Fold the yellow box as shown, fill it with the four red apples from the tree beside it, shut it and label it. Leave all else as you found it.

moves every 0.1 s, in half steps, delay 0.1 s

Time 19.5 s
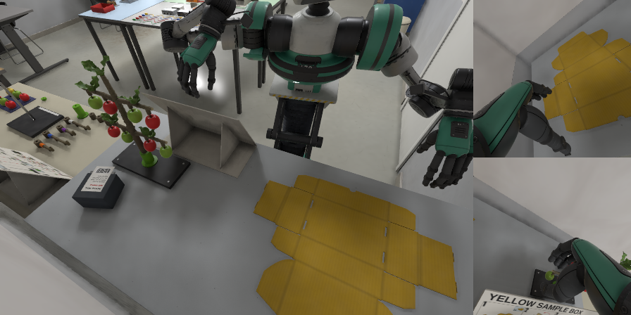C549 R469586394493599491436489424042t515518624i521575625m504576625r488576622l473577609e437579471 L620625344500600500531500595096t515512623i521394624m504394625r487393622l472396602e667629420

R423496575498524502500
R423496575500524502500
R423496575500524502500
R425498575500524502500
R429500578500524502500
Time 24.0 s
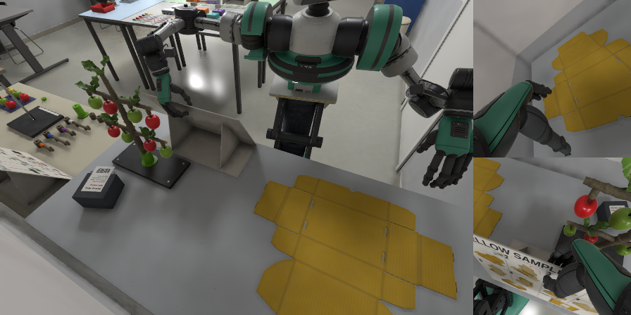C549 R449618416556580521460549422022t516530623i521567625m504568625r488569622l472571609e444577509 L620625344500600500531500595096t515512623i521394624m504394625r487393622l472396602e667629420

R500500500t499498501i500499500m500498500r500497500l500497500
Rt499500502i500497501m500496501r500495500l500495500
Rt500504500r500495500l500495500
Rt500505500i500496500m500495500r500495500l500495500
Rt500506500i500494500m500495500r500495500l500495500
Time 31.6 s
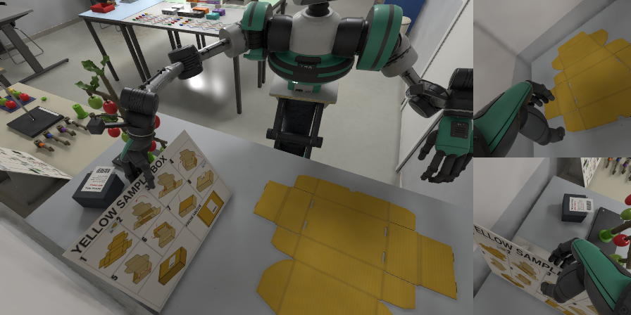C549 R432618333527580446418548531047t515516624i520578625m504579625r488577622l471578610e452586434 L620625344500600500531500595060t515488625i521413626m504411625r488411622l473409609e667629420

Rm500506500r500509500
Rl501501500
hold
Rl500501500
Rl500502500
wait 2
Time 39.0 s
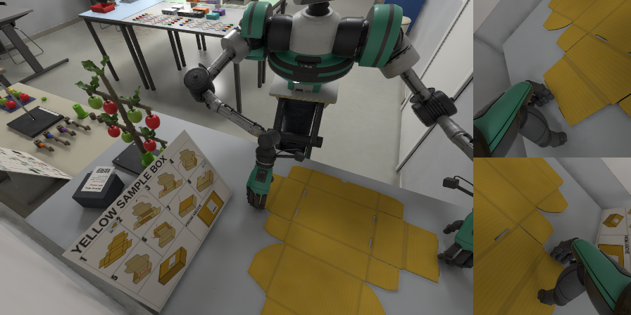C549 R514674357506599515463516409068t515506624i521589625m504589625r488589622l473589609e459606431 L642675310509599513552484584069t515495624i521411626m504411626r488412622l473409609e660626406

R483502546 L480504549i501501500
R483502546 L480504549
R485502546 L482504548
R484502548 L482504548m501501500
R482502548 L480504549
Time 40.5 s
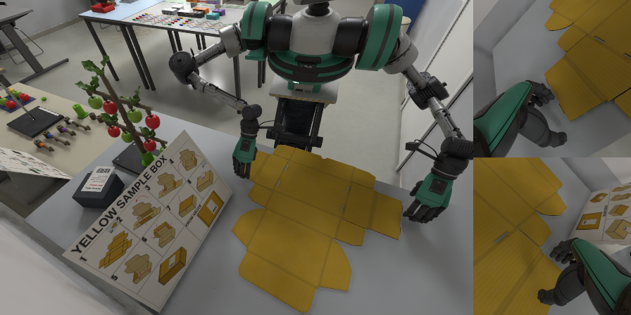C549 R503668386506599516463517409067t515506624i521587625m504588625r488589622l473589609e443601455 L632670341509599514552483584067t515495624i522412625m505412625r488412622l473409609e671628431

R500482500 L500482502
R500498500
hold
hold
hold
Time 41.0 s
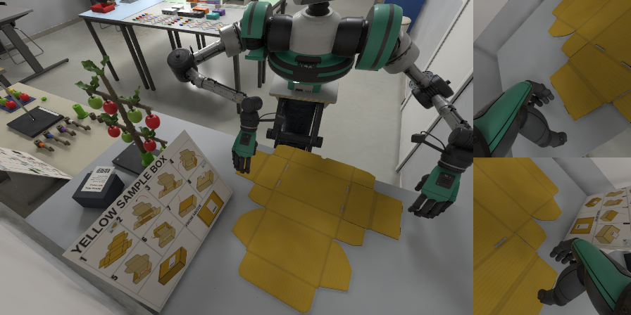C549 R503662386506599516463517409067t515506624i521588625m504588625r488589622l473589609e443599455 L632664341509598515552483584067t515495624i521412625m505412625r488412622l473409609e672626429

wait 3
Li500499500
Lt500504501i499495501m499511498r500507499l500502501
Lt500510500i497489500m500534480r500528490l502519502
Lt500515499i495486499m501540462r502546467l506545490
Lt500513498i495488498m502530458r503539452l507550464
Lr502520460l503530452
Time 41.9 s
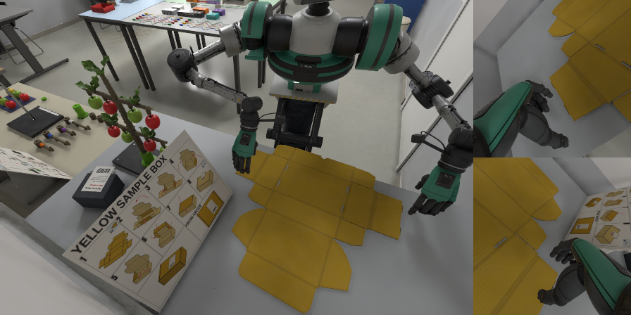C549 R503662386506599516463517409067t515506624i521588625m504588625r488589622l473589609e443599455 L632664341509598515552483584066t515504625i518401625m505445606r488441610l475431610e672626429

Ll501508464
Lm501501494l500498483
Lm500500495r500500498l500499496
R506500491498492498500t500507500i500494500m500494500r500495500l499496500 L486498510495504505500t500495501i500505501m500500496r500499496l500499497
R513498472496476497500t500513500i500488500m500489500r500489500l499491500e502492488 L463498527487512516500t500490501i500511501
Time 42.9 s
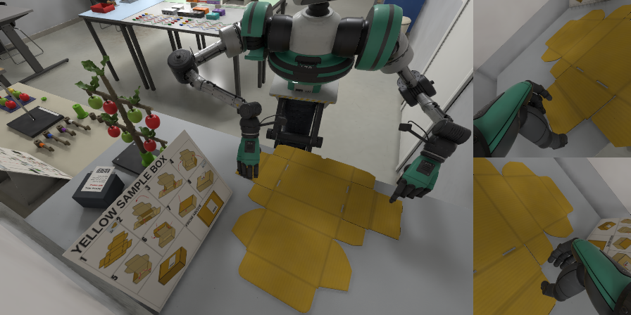C549 R508662374503599513494514401031t515523624i521569625m504569626r488570622l473576609e445598449 L617663350488599498566510574048t515497624i515410625m506457574r490460567l478461559e666634447

R519496454494462497500t500509500m500494500r500489500l500488500 L443498540479520527500t500491501i500508501m500500498r500500498l501500499
R519496454494464497500t500509501i500494500m500494500r500494500l500489500 L443498540479518527500t500500499i500500499m501500500r500500499l501500500
R519496454494464499500t500502499i499497499m500497499r500497499 L443498540482518525500t500497501i500504499m500500499
R517498454494464499500t502515494i499489496m500492497 L443498542482520525500t501493500i501508498m500500497r500500497l500500498
R517498454494464497500t500503500i500499500m500499500e517492470 L445500540479520527500t500503500i500497499m500500501r500500501l500500501
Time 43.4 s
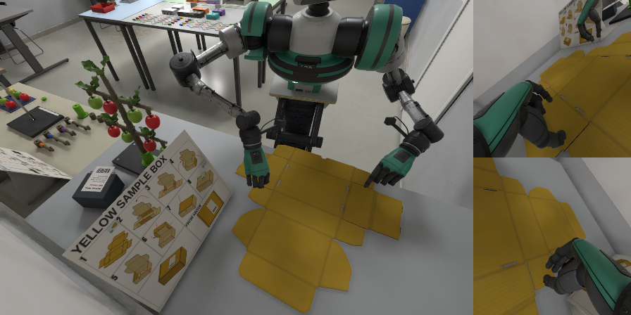C549 R512661363500600509525509404010t515534625i521558625m504558626r488558622l473561609e448598443 L603662360466593485572536559041t515492623i515415623m506457574r490460566l479461559e660638458

R517496454494464497500t501510498i500496499m500498499 L445500540479520527500t500503500i500497500m500500501r500500501l500500501
R517496456494464499500t502517493i500493497m501497498 L443500538479520527500t500499500i500499500m500500501r500499500l501500500
R517498456494464499500t499497502i500502501m500501501 L443502538481520527500t500504499i500497499m500500501r500499500l500500501
R517496454494464499500t499493503 L443502538482520525500t500503498r500500501
R520496453494462499500 L443500540480520525500r500500501l500500501
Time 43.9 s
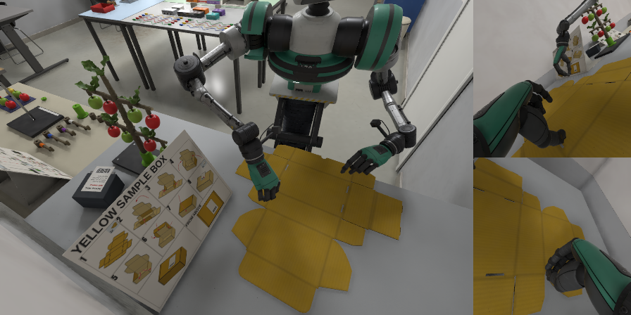C549 R517660349500600504559504419000t515542623i521555625m504555624r488558621l473560609e455598432 L585662371439576478568565535041t516492623i515415623m506457574r490459566l479461559e647643469

R519498454494462499500 L443500538479520527500t498501499e470510509
R514498466494472499500 L455500529484516522500e492504501
R506498485496486499500 L480500513t498500500
L495500503
hold
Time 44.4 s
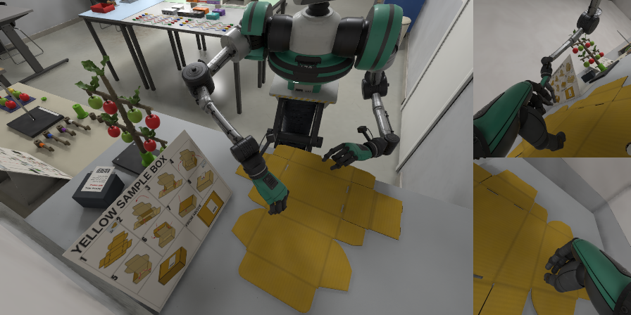C549 R521659340500600500576500435004t515537625i521556625m504557626r488558621l473560609e461600427 L574661378425561477559579518044t514494622i515412622m506457575r490459566l479461560e644644470

hold
hold
hold
R500500500 B497504497
B491511492
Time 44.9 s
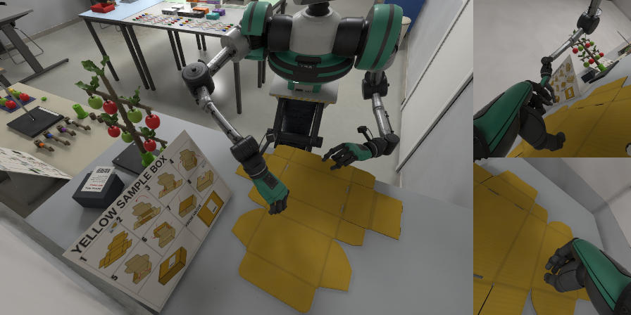C549 R521659341500600500576500435004t515537625i521556625m504557626r488558621l473560609e461600427 L574661378425562478559579518045t513494622i515412622m506457575r490459566l479461560e644644470

B485519487
B479525483
B475531479
B472535476
B470537474
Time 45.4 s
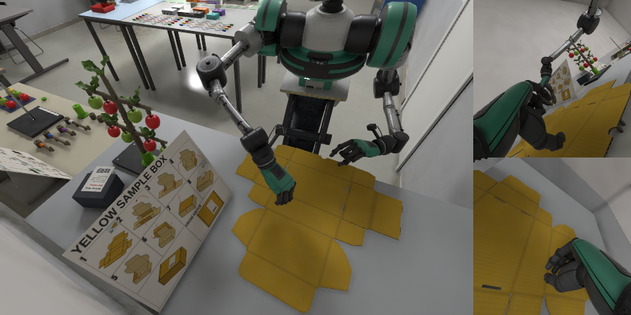C549 R528659349500600500572500431004t515537625i521556625m504557626r488558621l473560609e472600437 L584661383423562482560579514045t513494622i515412622m506457575r490459566l479461560e657644471

B470537474
B471536475
B474533477
B477528480
B482522484
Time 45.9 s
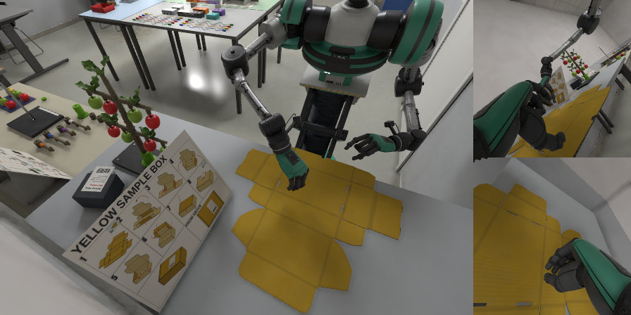C549 R541659361500600500565500424004t515537625i521556625m504557626r488558621l473560609e492600454 L599661390422561489561579508045t513494622i515412622m506457575r490459566l479461560e680644470

B488515489
B494507495
hold
hold
hold
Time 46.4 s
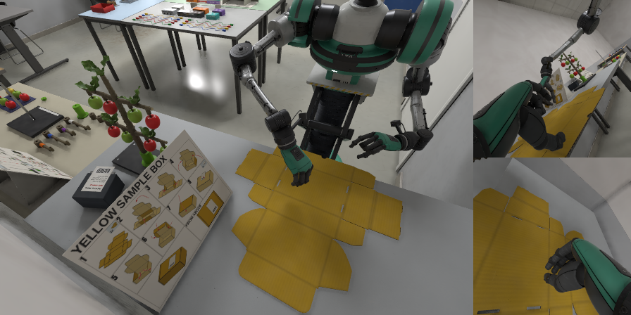C549 R544659364500600500563500423004t515537625i521556625m504557626r488558621l473560609e500600460 L603661392422562491561579507045t513494622i515412622m506457575r490459566l479461560e688644470

hold
hold
hold
hold
R498538500 L485526508500486500500e500492522
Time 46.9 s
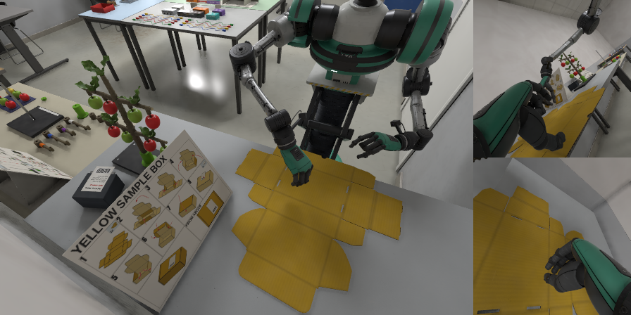C549 R544659364500600500563500423004t515537625i521556625m504557626r488558621l473560609e500600460 L603661392422562491561579507045t513494622i515412622m506457575r490459566l479461560e688644470

R500574498 L473554514500472500500e497484542
R500576500 L468568513500464500500e489488545
R500556500 L468564507500466500500e480494535
R500544500 L479542503500478500500e485498520
R500530500 L494514501e493500507
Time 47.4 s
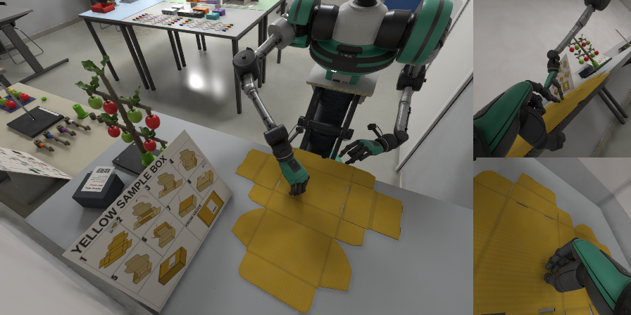C549 R544674364500600500563500423005t515536625i521556625m504557625r488558621l473560609e503606459 L596675393426562473558579522045t513494622i515412622m506457575r490459566l479461560e685642478

R500530502
R500530502
Rt499500500
hold
Ri500501500
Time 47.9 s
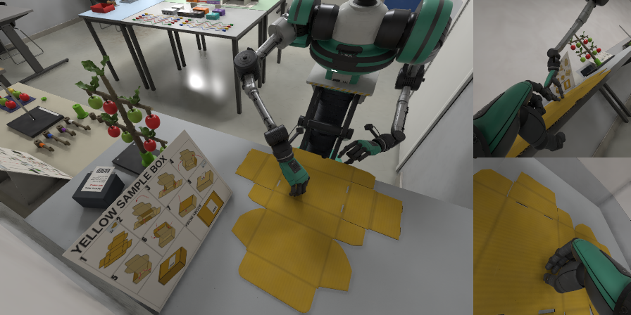C549 R544674364500600500563500422005t516536625i521556625m504556625r488558621l473560609e504607458 L596676394426561471557579522045t513494622i515412622m506457575r490459566l479461560e685642479

hold
Rt499501500m500501500 L497502493
L497502491
Rt498502500
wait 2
Rt498502499 L484500473e507510469
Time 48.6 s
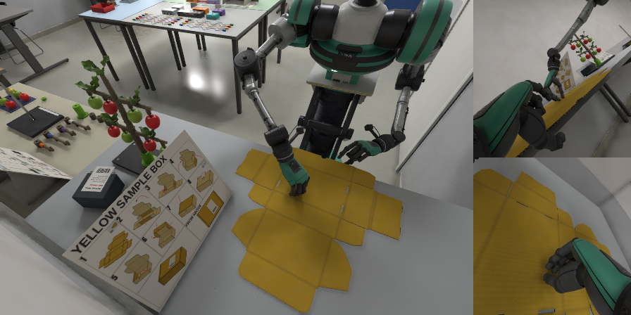C549 R544674364500600500563500422006t515536625i521557625m504557625r488558621l473560609e504607458 L596676393426561471557579522045t513494622i515412622m506457575r490459566l479461560e684642478

L469496453500500498500e509518443
L468468456506502489500e539506431
L477440468509500479500e579482411
L478436472510500477500e589468389
Rt500503499i500499500m500499500 L474446470507500479500e553476397
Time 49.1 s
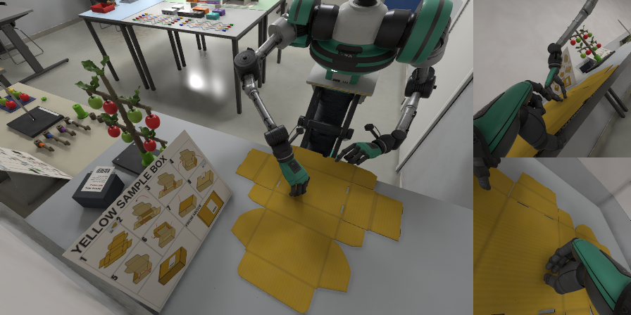C549 R544674363500600500563500422006t515536624i521557625m504557625r488558621l473560609e504607458 L590670386432568474563573524046t514496622i515412622m506457575r490459566l479461560e693643463

Rt500507498i500497499m500498499 L471454465507500481500e496508439
Rt501512497i500495499m500497499 L464460448509498479500t498497499e446538455
Rt501513496i500495498 L457468426509498479500e421546439
L453488416509498481500t498495499
Rt501504499 L453512416507500483500t497495499
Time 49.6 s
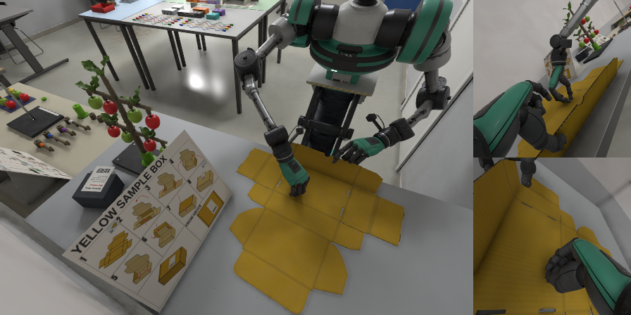C549 R544675363500600499563499422000t515543622i521553624m504554624r488558621l473560609e504607458 L581658373447582479577557530047t515496621i515412622m506457575r490459566l479461560e686647438

Rt501502499i500499500m500501500 L457536426507500483500t498496499
Rt501502500 L465550442507500483500t496498499
Rt501501500i500500501 L477540464504500486500t496499499
Rt501502500 L490522484
Rt501501500 Lt494498500
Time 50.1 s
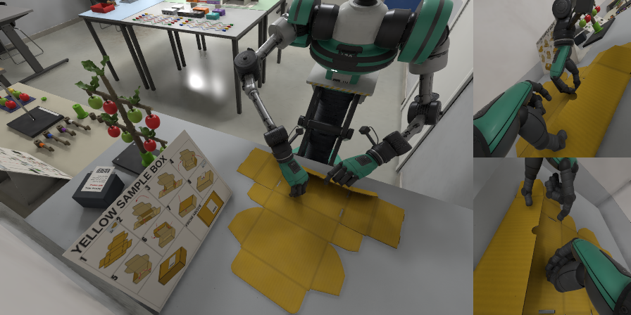C549 R544675363500600498563499422000t514543622i521553624m504554624r488558621l473560609e504607458 L574664359459590484584544533043t519493620i515412622m506457575r490459566l479461560e676648426

Rt501500500
Rt501498501i500501501m500501501 L510498514496508510500t494497501
Rt501497501i500502501 L531474537495518517500e557488525
L551464549495526521500t494498500e576478530
Rt501496501i500503501m500502501 L563470551495530521500e578470533
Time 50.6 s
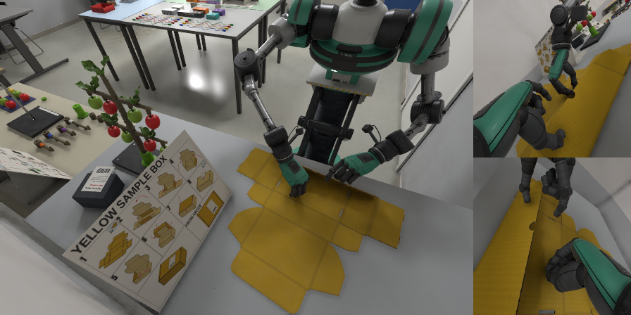C549 R544675363501600499563498422000t514543622i520552624m504555624r488558621l473560609e504607458 L577662363455588485583548527040t515490620i515412622m506457575r490459566l479461560e681647428

L572496542497530518500t497499499e567472537
L581518527500528514500t499500500e546482540
Rt501499501m500501501 L584530507500524512500t502504501e528490531
Rt501501501i500501501 L583530489501520508500t503505501
Rt501502500 L559520487501514504500
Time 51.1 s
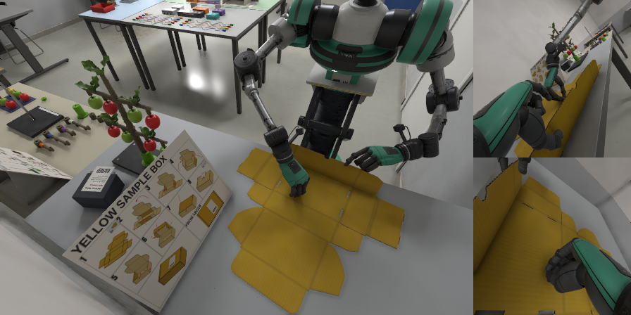C549 R544675363501600498563498422000t514542622i520552624m504554624r488558621l473560609e504607458 L596661372440580495580560506040t512490620i515412622m506457575r490459566l479461560e696642437

Rt501501500 Lt502502501
Rt501499500i500502500 L502504498
Rt501498501i501503501
Rt501497501m500502501 L500502500500500500500
Rt501498501m500501501
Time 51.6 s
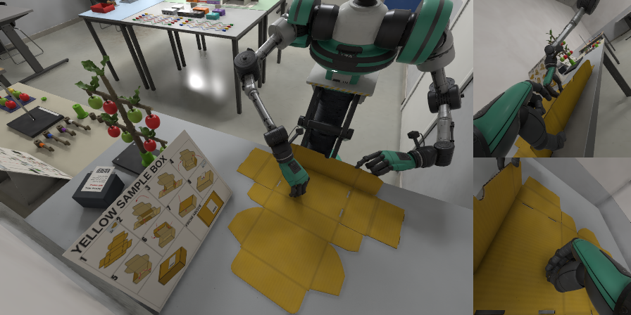C549 R544675363501600499563498422000t514543622i520553624m504555624r488558621l473560609e504607458 L604664370438579499579562501044t515494621i515412622m506457575r490459566l479461560e697641437

R497520506504504501500t501497501i500503501m500502501r500501501l499501500 L494500501
R496502499504512501500t501488502i500512502m500510501r499508501l499508501 L481498503500498498500
R497492495502514500500t501476503i500518502m500520502r500514501l500514501 L472496508501496496500
R497490495t500473502i500521502m500523501r500517500l499516501 L470496511501494496500
Rt500481500i500518500m500516500l500513500 L470494513500494498500t499500500
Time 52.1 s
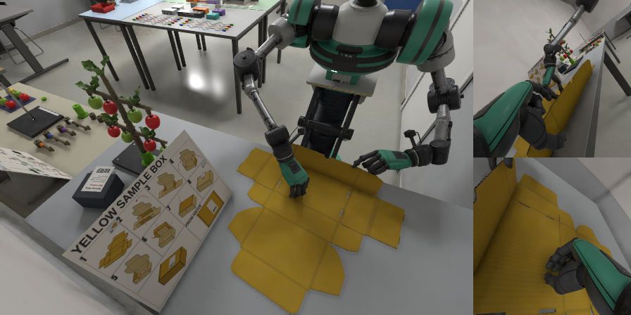C549 R543674363500600500558500419015t515533624i521562625m504564625r487565622l472567610e503606459 L600663371439580498579561503044t515494622i515412622m506457575r490459566l479461560e697641437

R500496500500502500500r500510499l500510499 L471494514500496498500
Rm500503500 L472494512500494498500
L474494510500494498500
L476496508500492498500
L481494505500490498500
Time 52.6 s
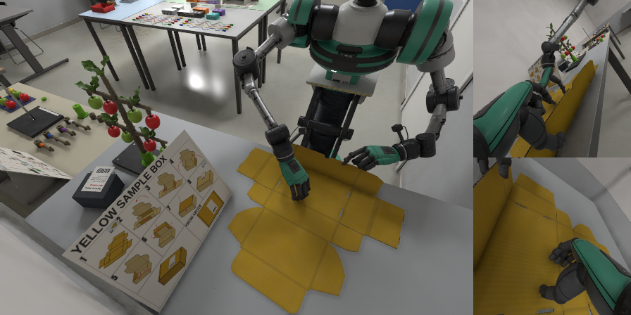C549 R543673362500600500557500418051t515514624i521580625m504580625r488580621l472582609e503606459 L593662374441581495581559507044t514494621i515412622m506457575r490459566l479461560e696642437

L485494504500490500500
L485494504500490500500
R502504502 L485496504500490500500
R500512502 L483494503500490500500
R500518500 L485494504500490498500
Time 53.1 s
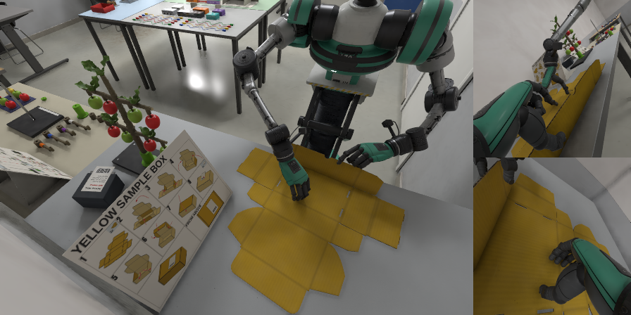C549 R543674362500600500557500418051t515514624i521580625m504580625r488581621l472583609e503606459 L588660375443581490580558515044t514494621i515412622m506457575r490459566l479461560e695643438

R500520500 L486494502500490498500
R500524502 L481492491500490498500
L469486465500490498500
Ri500502500m500502500 L461486441501492496500
L454496430501494492500
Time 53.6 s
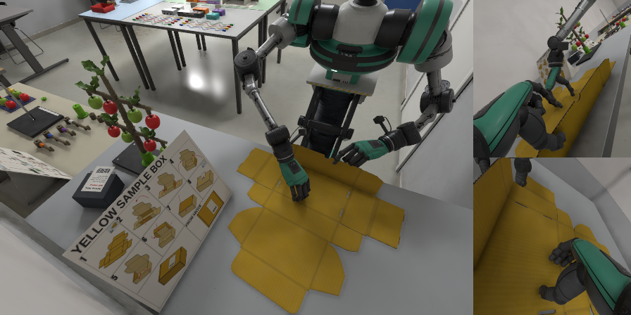C549 R543674362500600499557499418051t515513624i521579625m504579625r488581621l472583609e504607458 L582657371446582485579557523045t514495622i515412622m506457575r490459566l479461560e688645434

Rt500501501 L454514430502498488500
Ri500503501m500503501 L459532437504500486500t498499499
L464544446504500486500
L470550459504500485500
R499526504t500501500i501503500 L478552472504500485500
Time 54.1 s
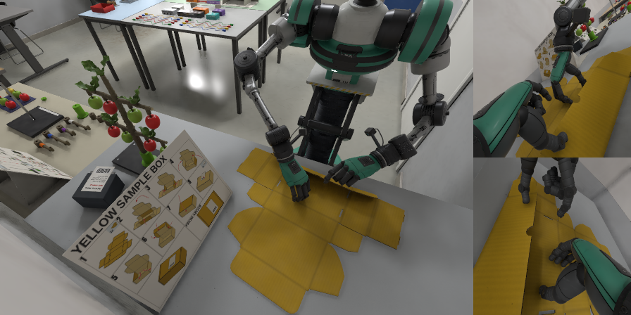C549 R543674362500600499556499417052t514513625i520580626m504581625r488581621l472583609e504607458 L572662356456589487585546526046t518496621i515412622m506457575r490459566l479461560e675646419

L484546485501500492500t494498500
Rt503501500 Lt492498501
Rt504500501m500499500 Lt491497501
Rt505500501i501500500 L489536492t491496500
Rt506500501 Lt492496500
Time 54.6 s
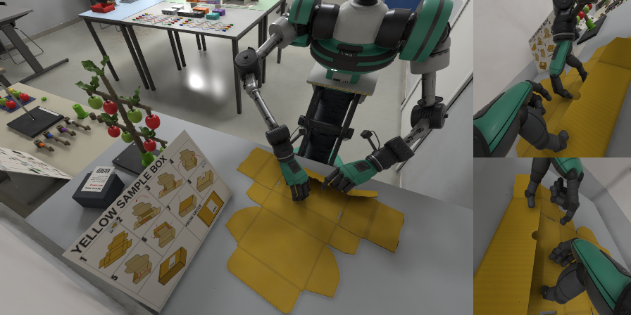C549 R543674362500600499556499417053t512514624i521582625m504582625r488581621l472583609e504607458 L571664355463592488588539527045t520494620i515412622m506457575r490459566l479461560e673645416

Ri500499500m500499500 Lt493497500
Rt507501500
Rt508501500 Lt494498500
L498520498498506510500t494498500
Rt509501501i500499501 L515498508497518518500
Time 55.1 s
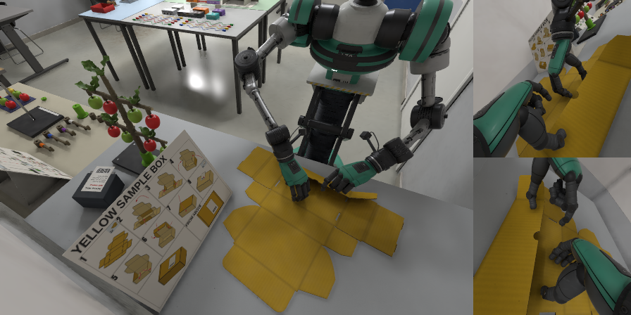C549 R543674362500600499557499418053t512513624i521581625m504581625r488581621l472583609e504607458 L571665354463592488588539527041t518491619i515412622m506457575r490459566l479461560e673646417

Rm501499501 L533474519496528524500t495499500
R501526504502500500500i500499501 L552460527496532526500e551490520
R501526506t508503500i499499500 L568468529496534524500t497501500e546492528
Rm500501500 L585494526499534522500t498502500
L595516511499532518500
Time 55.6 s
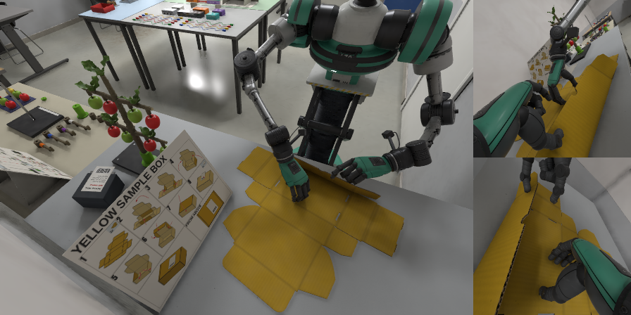C549 R543674362500600499557499418053t515512625i522580626m504580626r488581621l472583609e504607458 L583658361445583497583555504039t513489619i515412622m506457575r490459566l479461560e686643422

Rt507504500i498500500 L599530487500528512500t501503501
L583530477501520508500t503504502
L545518485
Ri499500500m500501500 L513506494502504500500t502503501
hold
